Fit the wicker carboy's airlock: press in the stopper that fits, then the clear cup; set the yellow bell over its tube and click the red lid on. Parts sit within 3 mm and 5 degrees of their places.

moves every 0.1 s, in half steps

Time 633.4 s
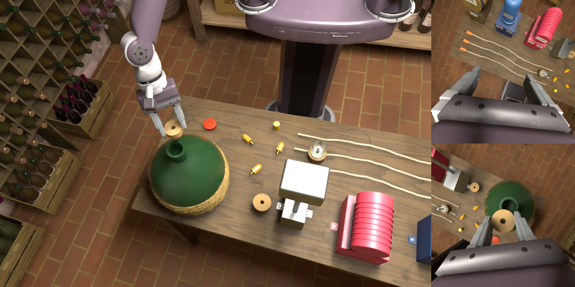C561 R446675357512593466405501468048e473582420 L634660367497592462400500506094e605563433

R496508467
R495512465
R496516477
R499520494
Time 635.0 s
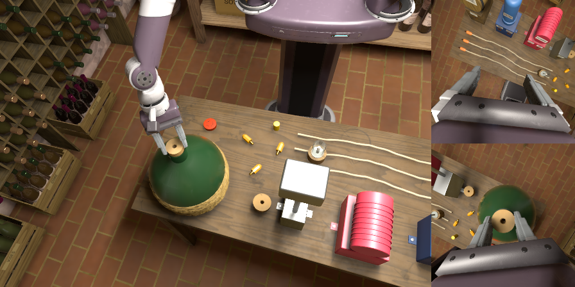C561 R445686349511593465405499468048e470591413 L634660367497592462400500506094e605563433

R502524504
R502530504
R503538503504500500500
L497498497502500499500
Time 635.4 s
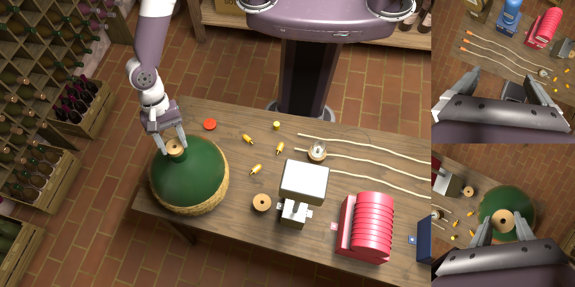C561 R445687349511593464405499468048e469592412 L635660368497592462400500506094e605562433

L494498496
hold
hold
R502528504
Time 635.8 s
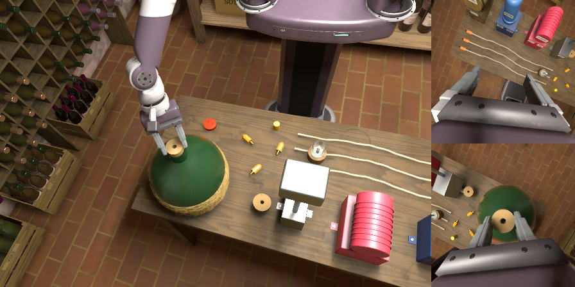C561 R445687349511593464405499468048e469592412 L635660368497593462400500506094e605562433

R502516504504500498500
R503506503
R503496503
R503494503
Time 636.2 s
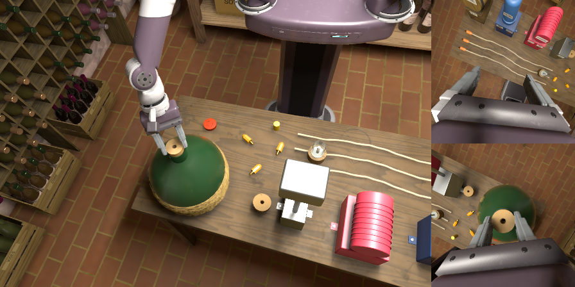C561 R445687349511593465405499468048e470591413 L634660367498593463400500506094e605563433

hold
hold
R502494504501500497518
hold
hold
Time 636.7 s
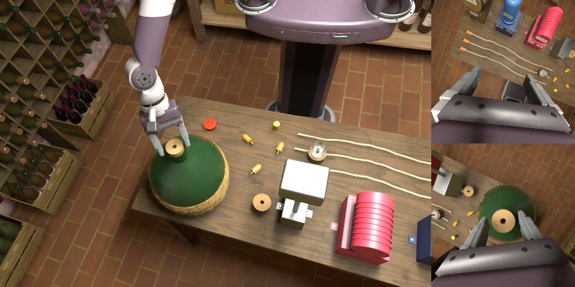C561 R445686349511593465405500468065e470591413 L634659367498593463400500506094e605562433

hold
R501500502500500500500 L501500502
hold
hold
hold
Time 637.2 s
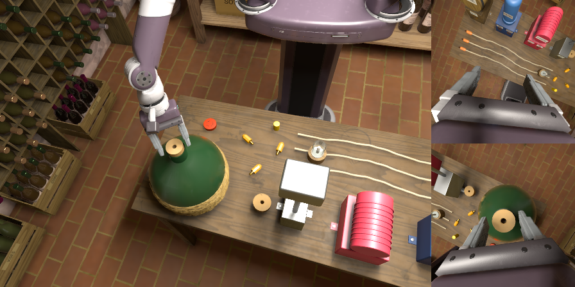C561 R445686349512593465405500468066e470591413 L634660367498593463400500506094e605562433

R501482502
R505464502
R527454505500496500500
R555452510500492500500
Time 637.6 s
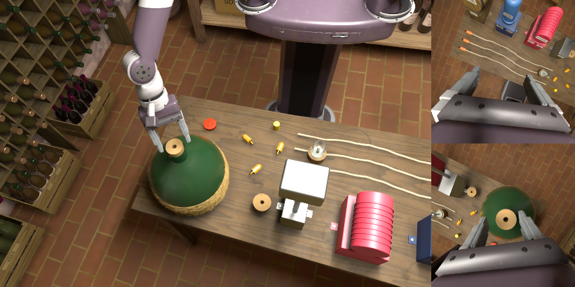C561 R447680350512593465406500467066e472587415 L634659367498593463400500506094e605562433

R581460514500488500500
R600474518500486500500
R606488520502484499500
R607500522502482499500
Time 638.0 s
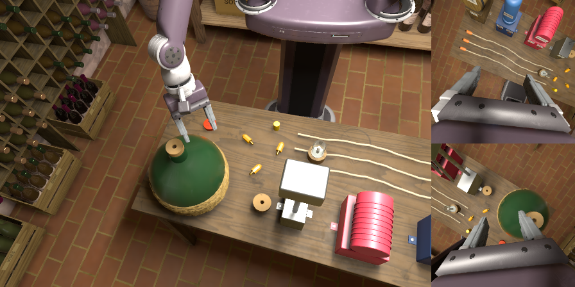C561 R468674353515593467409500458066e484578419 L634660367498593463400500506094e605562433

R606510520502482499500
R607518522502482499500
R604524521500482500500
R602532522500482500503
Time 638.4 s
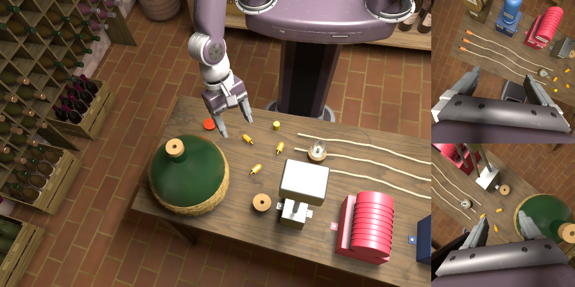C561 R488677357518593469415499448066e494575420 L634660367498593463400500506094e605562433

R600540523502482499500
R598546522502484499500
R595550521499486498500
R591552520499488498500e543522463 Le500502500
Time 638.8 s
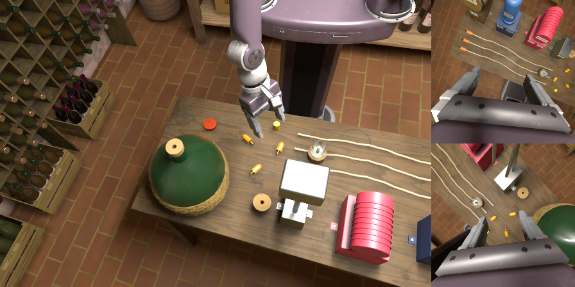C561 R513688361522594473423499436069e503578415 L634660367498593463400500506094e605562433

R588556519500488500500e548530461
R586562520500488500500e551538462
R584566521500488500500e554546464
R581566518500488500500 Le501496497
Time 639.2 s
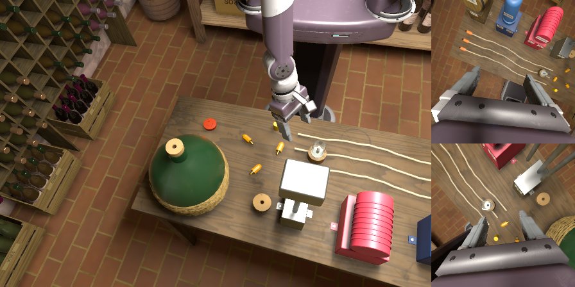C561 R532702365524594475429499430069e514585407 L634660367498593463400500506094e605563433

R576570518499490498500
R572574518499492498500
R561574518500492500500
R547566516500492500500
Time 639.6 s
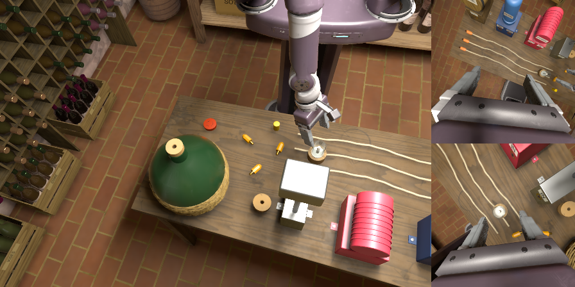C561 R548718368525594477434500425069e526599402 L634660367498593463400500506094e605563433

R532552512499494498500
R519536507499496498500
R506520504
R502510504
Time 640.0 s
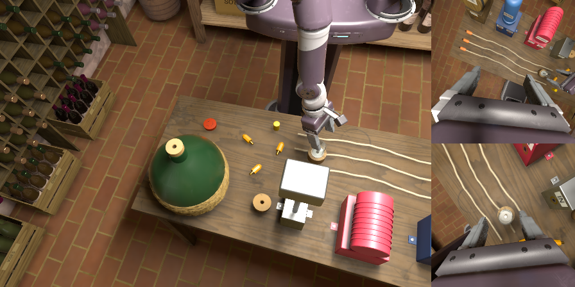C561 R553726369527594478436500423069e530607401 L634660367498593463400500506094e605563433

hold
hold
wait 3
R496500502
hold
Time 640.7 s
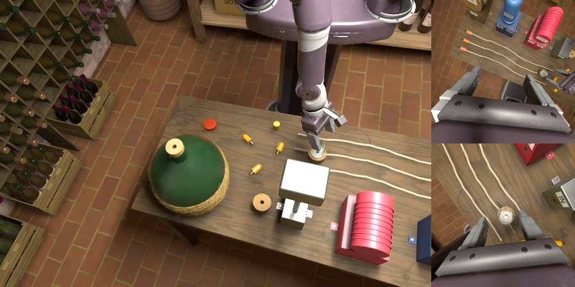C561 R553727369527594478436500423069e530608401 L634660367498593463400500506094e605563433

R496498502
hold
hold
R500512500500500500497
R500524496
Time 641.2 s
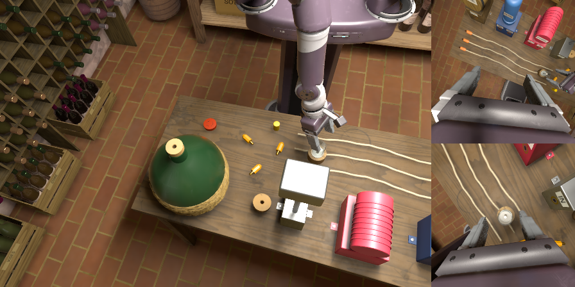C561 R553728369527594478436500423065e530609400 L634660367498593463400500506094e605563433

R500532496500500500495
R498536496500500500493
R497534499
R498528501
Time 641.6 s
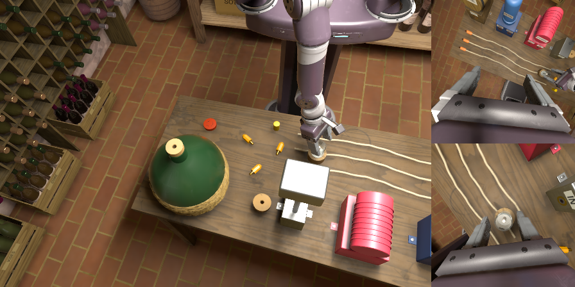C561 R553736367527594479437500423059e531616398 L634660367498593463400500506094e605563433

R499528503
R499526503
R497524503
R499520503
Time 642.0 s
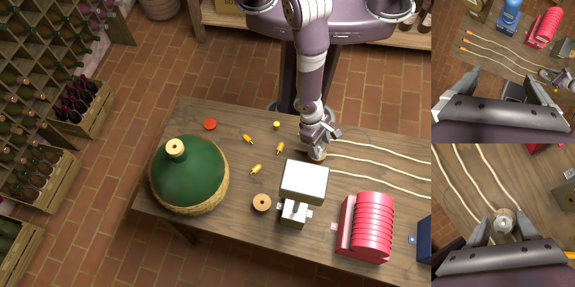C561 R553742368527594479436500423059e531623397 L634660367498593463400500506094e605563433

R499510503
hold
hold
R498498501498500501472
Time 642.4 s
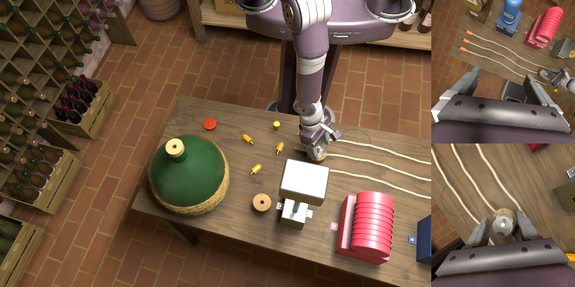C561 R553744368527594478436500423059e531624397 L634660367498593463400500506094e605563433

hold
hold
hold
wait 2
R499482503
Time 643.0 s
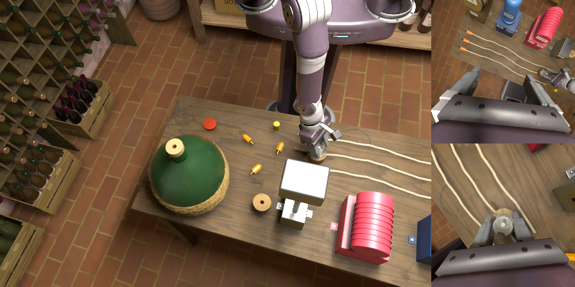C561 R553744367526594478436500423041e531624398 L634660367498593463400500506094e605563433

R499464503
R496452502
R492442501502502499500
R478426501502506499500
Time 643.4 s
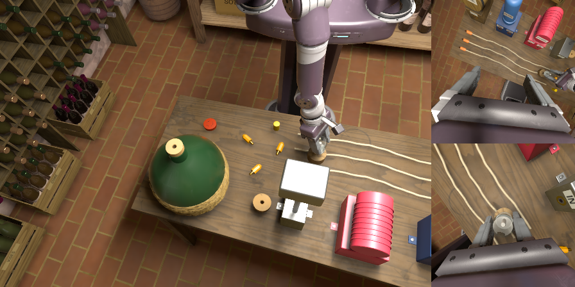C561 R553734368526594478436500423042e530614399 L634660367498593463400500506094e605563433

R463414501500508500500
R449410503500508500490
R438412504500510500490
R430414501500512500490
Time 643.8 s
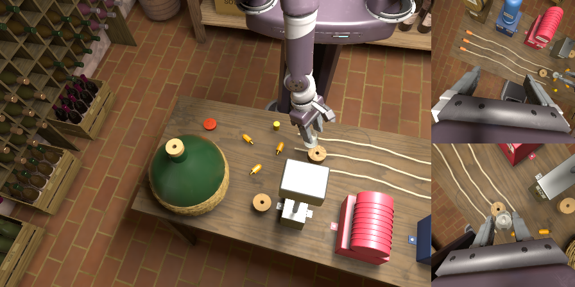C561 R542714368525594475431499428041e522596404 L634660367497593463400500506094e605563433

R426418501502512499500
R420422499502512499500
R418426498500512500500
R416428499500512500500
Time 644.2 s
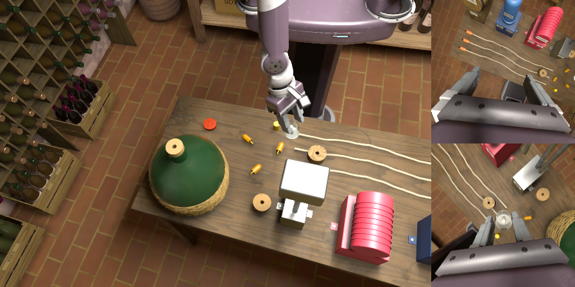C561 R525697367523593473425500434040e510581411 L634660367497593463400500506094e605563433

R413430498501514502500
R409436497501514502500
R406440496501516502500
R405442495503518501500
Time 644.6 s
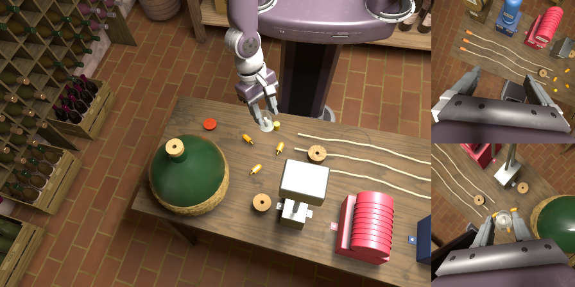C561 R506682367520594471418500443040e500572422 L634660367497593463400500506094e605563433

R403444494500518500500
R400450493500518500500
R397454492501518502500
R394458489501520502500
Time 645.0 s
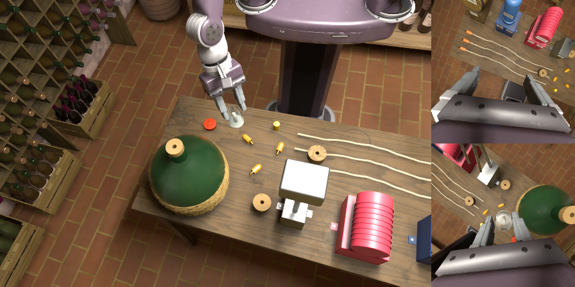C561 R487672365517594469412501453040e493570428 L634660367497593463400500506094e605563433

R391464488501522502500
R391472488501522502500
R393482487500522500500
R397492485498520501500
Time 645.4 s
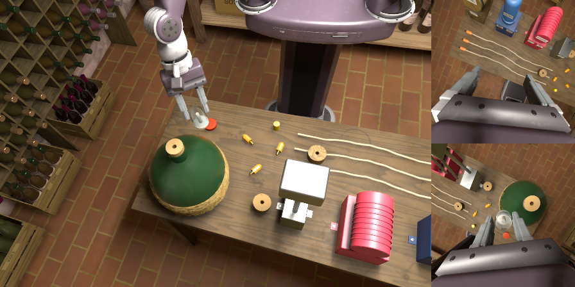C561 R461665362512594467405501470040e484572428 L634660367498593463400500506094e605563433

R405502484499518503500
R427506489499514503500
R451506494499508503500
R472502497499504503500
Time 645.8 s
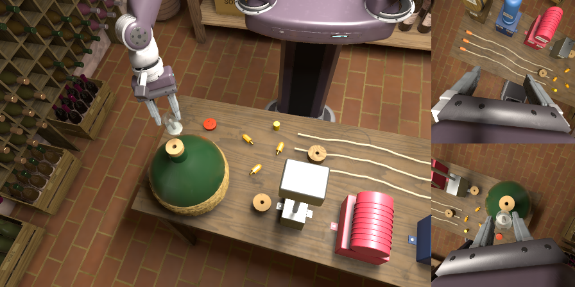C561 R445666359508594466402500479040e476577425 L634660367498593463400500506094e605563433

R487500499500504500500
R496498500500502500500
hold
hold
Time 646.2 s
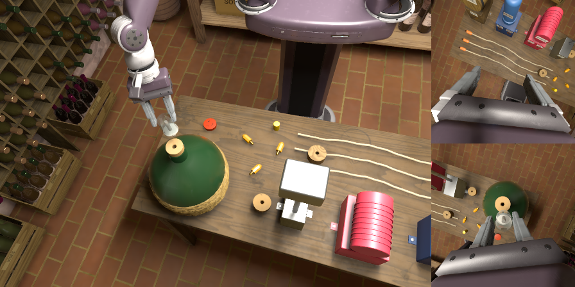C561 R443666359507594466402500480040e476578424 L634660367498593463400500506094e605563433

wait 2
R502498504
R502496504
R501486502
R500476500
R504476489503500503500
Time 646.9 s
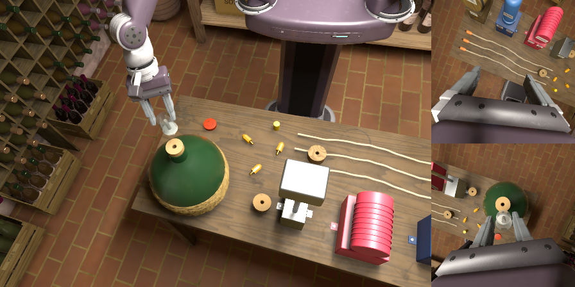C561 R443664359507594466402500480040e476577425 L634660367498593463400500506094e605563433

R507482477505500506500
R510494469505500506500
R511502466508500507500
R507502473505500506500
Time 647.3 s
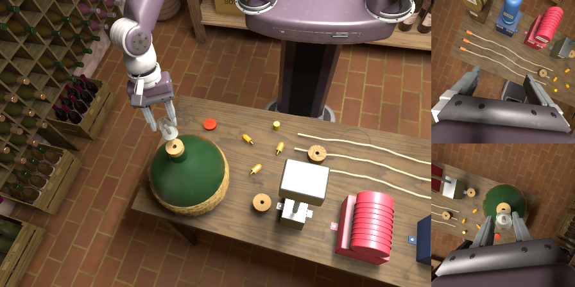C561 R445662352502596471402496480040e478580420 L634660367498593463400500506094e605563433

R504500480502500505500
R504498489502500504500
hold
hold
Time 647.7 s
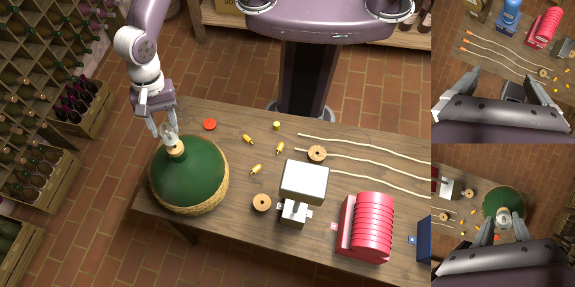C561 R445662349499596473402494480040e479581418 L634660367498593463400500506094e605563433

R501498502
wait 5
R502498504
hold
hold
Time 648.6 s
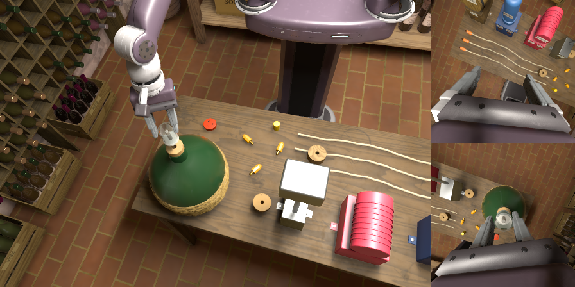C561 R445662349500596473402494480040e479581418 L634660367498593463400500506094e605563433

hold
R501508502
R500516500
R500518500
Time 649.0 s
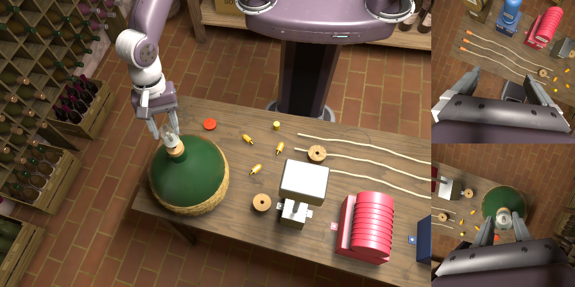C561 R445665348500596473402494480040e478582417 L634660367498593463400500506094e605563433

R501518502
R502520504
R502522504
R502522504
